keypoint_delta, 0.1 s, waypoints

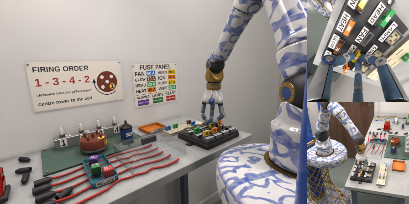R 246 237 752, -5 100 6, -62 -8 78, 9, tips 0 -17 144, 7 7 145, -9 6 144. Base. Camera 304, -1 17 99, 100 6 0

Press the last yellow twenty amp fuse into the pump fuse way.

R494473513502500497496499505t500500499i502500500m498501500 B501500500
